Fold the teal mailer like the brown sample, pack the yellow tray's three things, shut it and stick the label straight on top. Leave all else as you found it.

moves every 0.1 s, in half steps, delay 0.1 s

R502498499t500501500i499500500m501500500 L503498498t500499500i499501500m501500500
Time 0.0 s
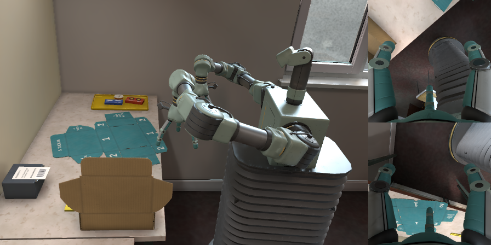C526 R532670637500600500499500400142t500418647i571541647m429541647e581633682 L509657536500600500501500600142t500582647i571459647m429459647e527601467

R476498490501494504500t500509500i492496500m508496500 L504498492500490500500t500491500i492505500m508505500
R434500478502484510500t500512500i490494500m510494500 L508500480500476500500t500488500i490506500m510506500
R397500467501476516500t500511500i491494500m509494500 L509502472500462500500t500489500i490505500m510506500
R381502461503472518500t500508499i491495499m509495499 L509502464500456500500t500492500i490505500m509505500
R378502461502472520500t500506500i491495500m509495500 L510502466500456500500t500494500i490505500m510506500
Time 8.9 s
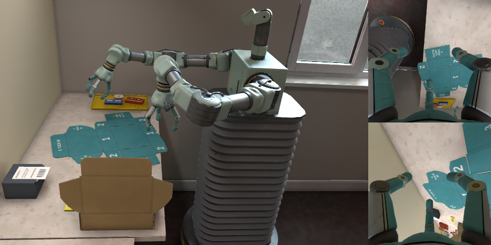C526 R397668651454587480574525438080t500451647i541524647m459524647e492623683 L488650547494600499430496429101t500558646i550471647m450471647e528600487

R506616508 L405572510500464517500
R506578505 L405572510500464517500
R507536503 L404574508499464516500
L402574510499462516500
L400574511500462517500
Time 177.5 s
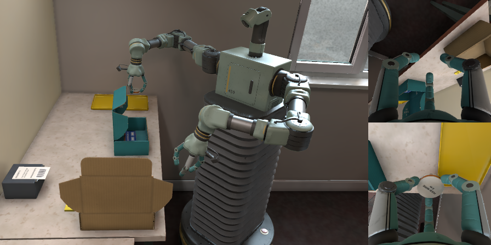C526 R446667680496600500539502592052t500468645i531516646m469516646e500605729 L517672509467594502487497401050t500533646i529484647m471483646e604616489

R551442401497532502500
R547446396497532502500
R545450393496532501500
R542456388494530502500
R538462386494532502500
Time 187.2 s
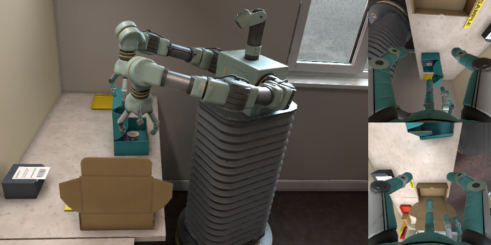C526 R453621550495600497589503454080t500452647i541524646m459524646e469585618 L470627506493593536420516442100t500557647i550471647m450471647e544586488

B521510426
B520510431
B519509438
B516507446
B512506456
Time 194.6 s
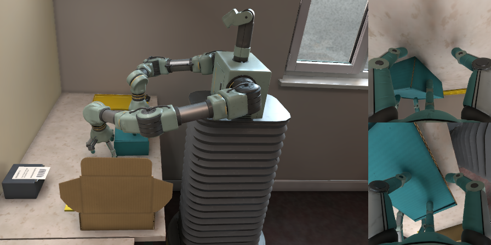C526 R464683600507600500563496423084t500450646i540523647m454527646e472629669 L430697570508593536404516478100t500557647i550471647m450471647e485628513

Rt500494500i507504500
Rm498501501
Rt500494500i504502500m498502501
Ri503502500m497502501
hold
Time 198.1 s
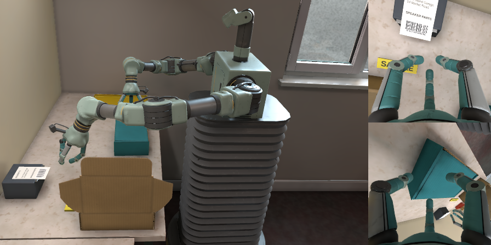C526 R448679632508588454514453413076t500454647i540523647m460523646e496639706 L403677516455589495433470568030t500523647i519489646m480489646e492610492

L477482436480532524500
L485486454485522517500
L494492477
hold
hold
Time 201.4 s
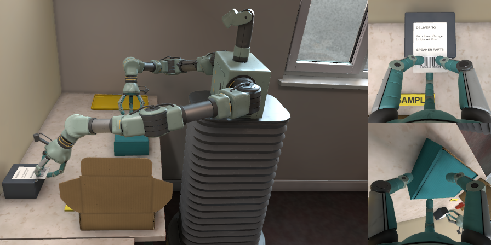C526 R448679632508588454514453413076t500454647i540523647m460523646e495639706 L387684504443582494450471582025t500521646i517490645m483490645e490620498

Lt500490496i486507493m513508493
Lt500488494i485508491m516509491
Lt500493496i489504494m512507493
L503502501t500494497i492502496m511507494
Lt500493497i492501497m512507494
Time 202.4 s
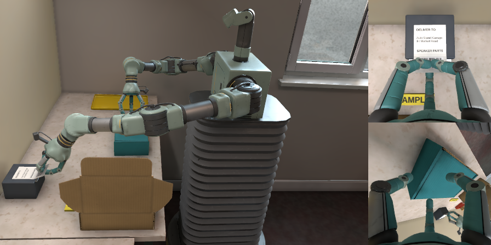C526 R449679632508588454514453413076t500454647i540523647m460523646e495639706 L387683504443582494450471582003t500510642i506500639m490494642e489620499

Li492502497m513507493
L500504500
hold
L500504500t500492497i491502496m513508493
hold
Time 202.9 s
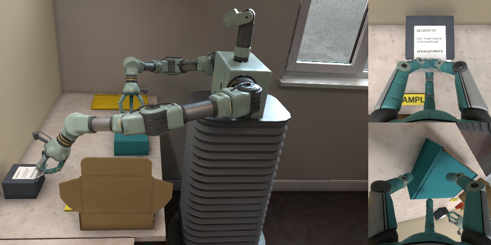C526 R449679632508588454515453413076t500454647i540523647m460523646e495639706 L386683504443582494450471582001t500510642i506500640m492495642e489620499

hold
Lt500492496i490502496
Li490503495m513508492
Lt500491495
hold
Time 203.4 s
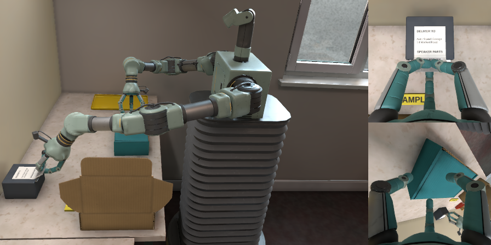C526 R449679632508588454515453413076t500454647i540523647m460523646e495639706 L386682504442582494450471582000t500509643i506500640m492495642e489620500

hold
L502488499
L502468499t500491496
L502450499i489503495
L506436501t500493497i492502497m509506495
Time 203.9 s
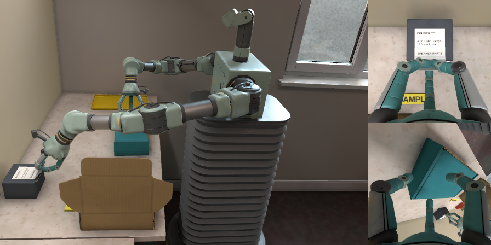C526 R448679631508588454514453413076t500454647i540523647m460523646e495639706 L385680504443582494450471582000t500509643i506500641m494496642e489618500

L507434500t500495498i495500498m506504497
L507434500
L506440501t500494497i493501497m507505496
L504442499
L504442499
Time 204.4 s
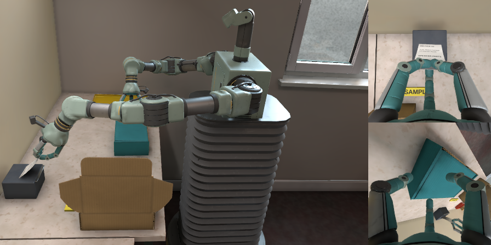C526 R449679632508588454514453413076t500454647i540523647m460523646e495639706 L386665504443582494450471582000t500509644i506499642m494496643e490609497

L504440499t500493497m508505496
L504438499
L504442499
L506460501i492502496m508506495
Lt500493496
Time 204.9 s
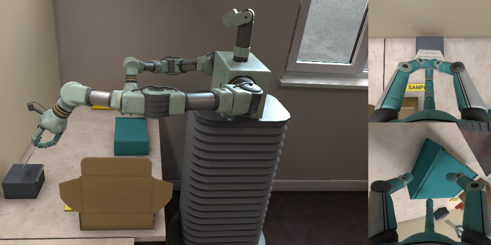C526 R449679632508588454514453413076t500454647i540523647m460523646e495639706 L386653504443582494450471582000t500509645i506499642m494495643e490603497

L504494499
hold
hold
R503500501 L528496537499498498500
R504506502 L551496577499498496500
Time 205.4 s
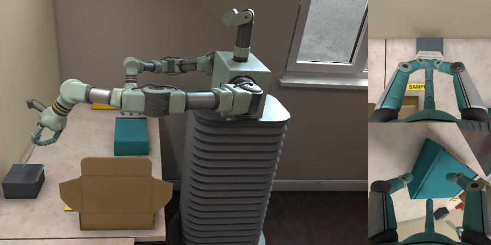C526 R448679632508588454514453413076t500454647i540523647m460523646e495639706 L387652506443582494450472582000t500509645i506499642m494495643e490601496

R506514501500502500500 L567496604501498494500
R506522501 L571496609503498493500
R503526501 L570496607503498493500
R502528499 L569498606502498492500
R502526499 L569498606
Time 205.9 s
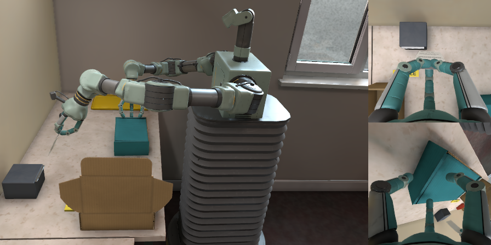C526 R449684632507588454514453413076t500454647i540523647m460523646e496641706 L400652527447584494447473581000t500509645i506499642m494495643e492595494

R502524499 L569498606500500493500
R502516499 L570498607502498492500
L569498606502498492500
R505512497m498497501 L567498607502498492500
L566498605
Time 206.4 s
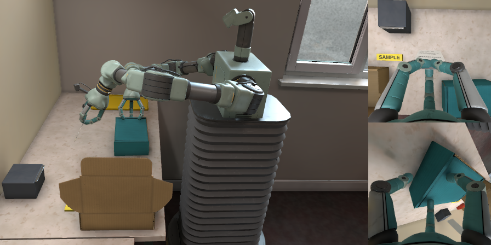C526 R448686632506588453514452413077t500454647i540524647m461526646e497643706 L417652554452587493445476580000t500509645i506499642m494495643e489589503

Rm498496502 L566498605502498492500
L566498605
Rm497495502 L566496605502498492500
Ri501498500 L569498606
Rm497494502 L569498606502500492500
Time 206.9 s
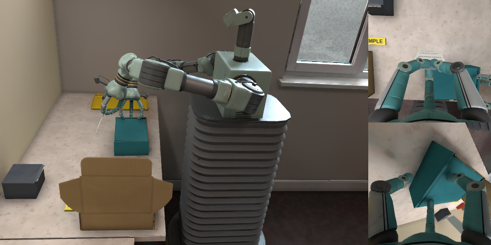C526 R448686632506588452514452413077t500454647i540524647m461525646e498643706 L432652578456590493443478579000t500509645i506499642m494495643e485585519

L569498606503500493500
Rm496494502 L566498605502498492500
Rm496494502 L563498598503498493500
Rm495493502 L542498568
L522498531501500497500
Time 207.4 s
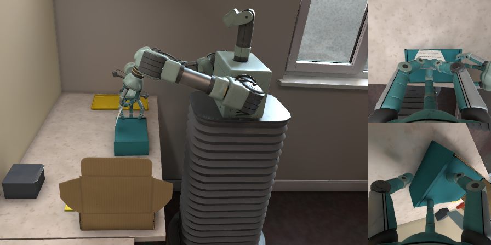C526 R448686632505588452514452414076t500454647i540523647m461525647e498643706 L446652599461592494441480578000t500509645i506499642m494495643e484583534

hold
Rm495492501
hold
hold
hold
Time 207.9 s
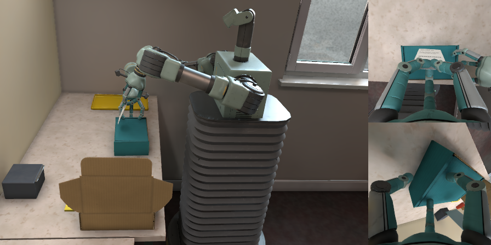C526 R448686632505588452515452414076t500454647i540522646m461524647e498643706 L447652601462592494441481578000t500509645i506499642m494495643e484583538

Rm494492501 L501498497
L498498497
hold
Ri500501500
Rm494492500
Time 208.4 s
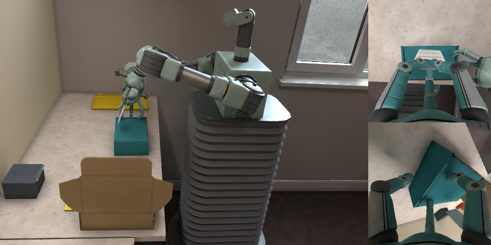C526 R448686632505588452515452414076t500454647i540522646m461524647e498643706 L447652601462592494441481578000t500509645i506499642m494495643e484583537

hold
Rm494492500
Rm494491501 L501506497500498500500
L499520498502496499500
L497534499503494498500
L497540499505492497500
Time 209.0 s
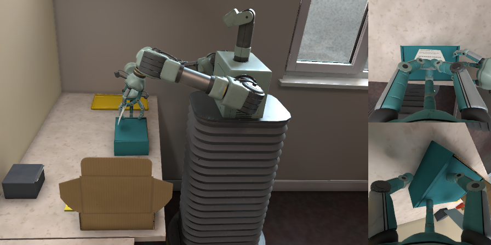C526 R449686632506588452515452414077t500454647i540523646m459524646e498643706 L447655601462592494439481577000t500509645i506499642m494495643e483586538

L500540500
L506536498503496501500
L514530500501498502500
Rm495491502 L526522502501498504500
L531520503t500492496i491503496m510507494
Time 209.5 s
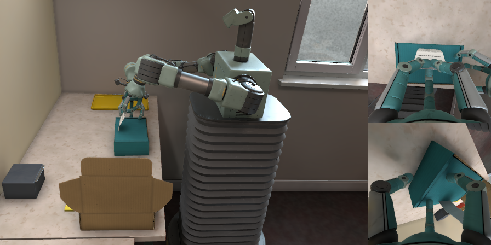C526 R449686632505588452515452414077t500454647i540523646m460524646e498643706 L448663602463593494437479575000t500509645i506499642m494495644e482590538

L534520503499500506500t500493496i492502496m509506494
L531522503499500506500
L531522503499500506500
Rm495490501 L529524504499500506500
L528526505499500506500
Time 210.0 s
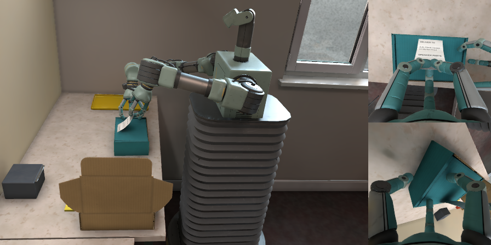C526 R449686632505588452515452414077t500454647i540523646m460523647e498643706 L455668602459591493437477574000t500509645i506499642m494495643e481592539

L525528505499500506500
L524530503499500506500
L522532500499500506500
L520532501499500506500
L517532500499500506500
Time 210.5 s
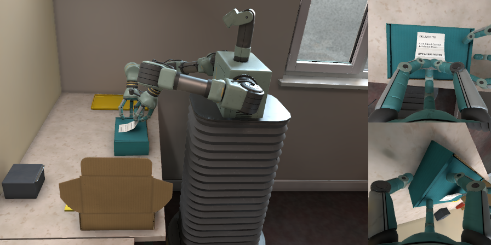C526 R449686632505588452515452414077t500454647i540523646m460523647e498643706 L460675603455589493438475575000t500509645i506499642m494495643e481596543

L516534501499500506500
L512528499499500506500t500496498i496501498m505503497
Rm495490500 L507516500t500499500i499500500m501500500
Lt500501500i501499500m499499500
Lt500503500i502498500m498499500
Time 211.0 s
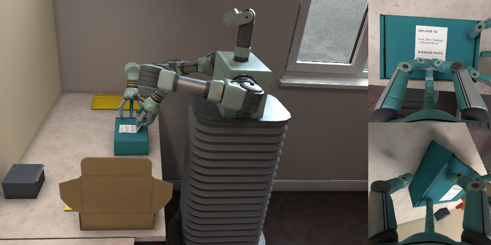C526 R449686632505587452515452414077t500454647i540523646m460523647e498643706 L462681604451587492439473575001t500510645i506499643m493495644e481600546

Lt500504500i503498500m497498500
Lt500508500i508494502m491495501
Lt500510501i511492503m487493502
Rm495490501 Li510492503m486493502
Lt500505501i507495502m488494502
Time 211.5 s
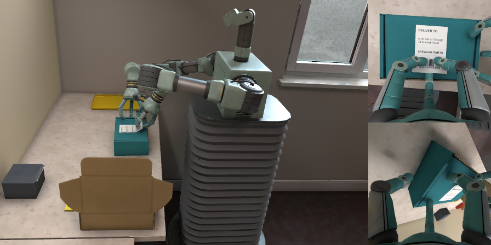C526 R449686632505588452515452414077t500454647i540523646m460523646e498643706 L462681604452587492439473575025t500521646i516492645m482488645e481600546

Li504497501m490496501
hold
Lt500501500m494499501
L508496502
L516496501m501501501
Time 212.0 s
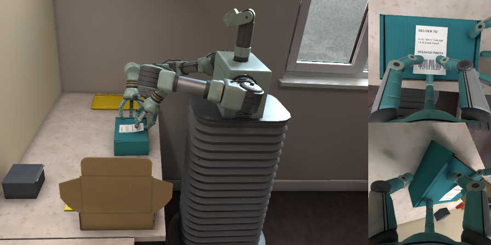C526 R449686632505588452515452414077t500454647i540523646m460523646e498643706 L462681604451587492439473575035t500524646i520489646m474485646e481600546

L520498501m504502500
L523500501m506502500
L523498501
L524498503
L519498504
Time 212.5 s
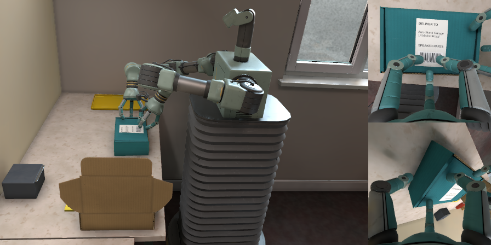C526 R449686632505588452515452414077t500454647i540523646m460523646e498643706 L467681604452587492439473575032t500524646i520489646m478487647e481599547

Rm496490501
L504498499
hold
hold
L474492494503502486500
L446488489504504471500
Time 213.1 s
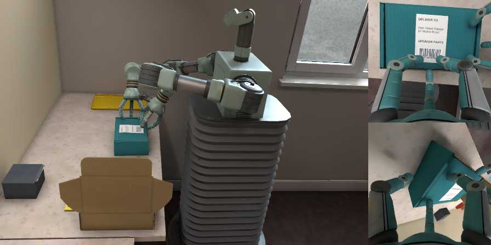C526 R449686632505588452515452414077t500454647i540523646m460523647e498643706 L468680605453588492439474575032t500524646i520489646m479488647e481599547

L425484484506504459500
L423484483506506457500
L424484485506506457500
L425486486508506458500
L430508487507504464500
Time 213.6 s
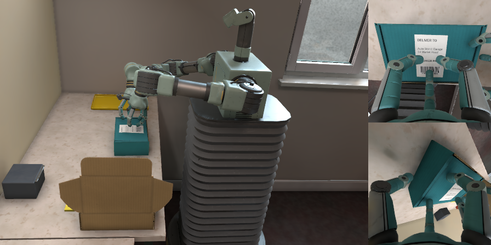C526 R448686632505588452515452414077t500454647i540523646m460523647e498643706 L453678602481598496436491577032t500524646i520489646m479488647e480601538

L442528489506504469500
L463534492504502481500
L484526494
L498516497
L503514498
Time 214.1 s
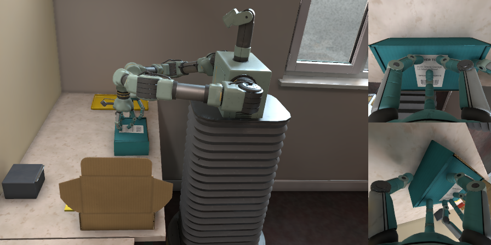C526 R448686632505587452515452414077t500454647i540523646m460523647e498643706 L444683601499600500437500578032t500524646i520489646m479488647e480608542

L514512500m500501500
L527512503i501499501
L538512505
L543512506
Rm496491501 L545512505t500501501i500497501m498499501
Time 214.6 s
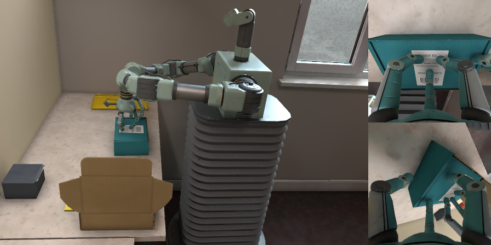C526 R449686632505588452515452414077t500454647i540523646m460523647e498643706 L448683602497600500437499578030t500523646i521490646m481489646e480608541

L546512502i500496501
L544512504m497498501e499514491
L545512505t500501501i500496502e500514493
L545512505e499514496
L544512504m497498501
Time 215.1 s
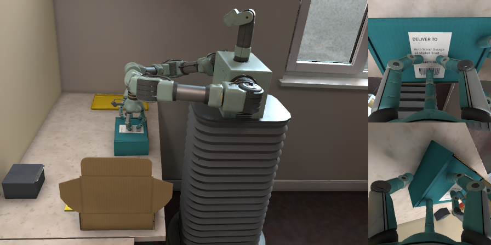C526 R449686632505588452515452414077t500454647i540523646m460523647e498643706 L456683603497600500437498577032t500524646i521489646m480489646e480608538

L533512502i500496501
hold
hold
hold
R505472504 L510472493t500505501i504493502m494496501
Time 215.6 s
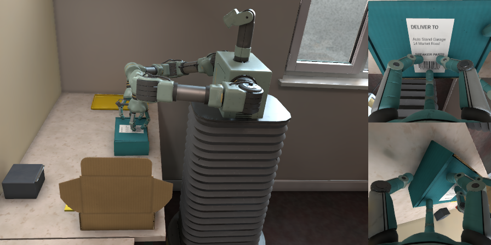C526 R449686632505587452515452414077t500454647i540523646m460523647e498643706 L460684604497600500437498577033t500524647i521488646m479488646e480608538

R510432510m497491501 L516436484t500515500i513488501m485491500
R523404530 L523416460t500520500i518488500m483490500
R541400549m503505499 L539426434t500514499i513495499m489494499
R556410566m503508499 L552442413i507500499
R557422568m503507499 L554454406t500501500
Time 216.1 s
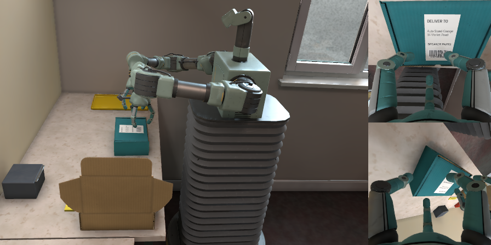C526 R453671638507588454514453413076t500454647i540523646m458517647e499635711 L464671596498600500437499578070t500543647i536477647m463479647e481600530

R538448547m501504500 L553460405
R518476522 L550462404
R505494504m500501500 L552462403
L548464408
L536474436
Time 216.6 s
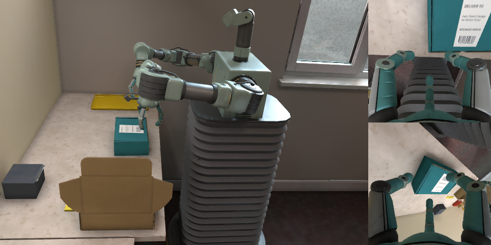C526 R459663646507588454514453413077t500454647i540523646m460523647e506629719 L476663574498600500437499578071t500543647i538478647m463478646e487592508

hold
hold
hold
hold
hold
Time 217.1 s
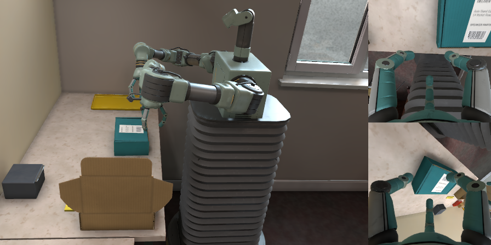C526 R459663646507588454514453413077t500454647i540523646m460523647e506629719 L479660569499600499437499578071t500543647i538478647m463478646e490590500

hold
R504496495 L505498497
L505498497
R502496496
hold
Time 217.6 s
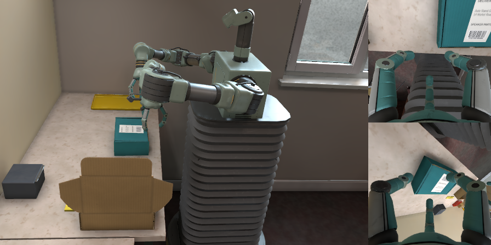C526 R459663646507588454514453413077t500454647i540523646m460523647e506629718 L479660568499600499437499578071t500543647i538478647m463478646e490590500

hold
hold
hold
hold
hold
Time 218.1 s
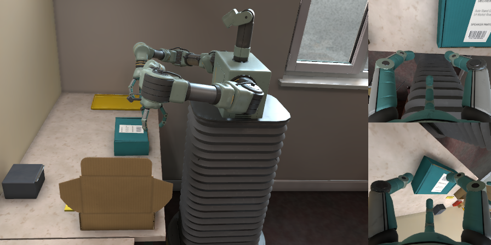C526 R459663646507588454514453413077t500454647i540523646m460523647e506629718 L479660568499600499437500578071t500543647i538478647m463478646e490590500

hold
hold
hold
hold
hold
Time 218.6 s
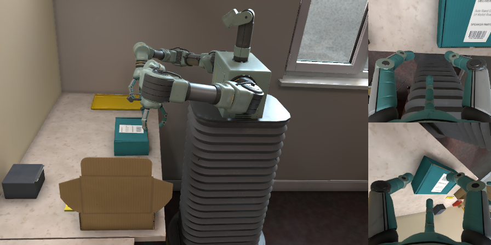C526 R459663646507588454514453413077t500454647i540523646m460523647e506629718 L479660568499600499437499578071t500543647i538478647m463478646e490590500

done
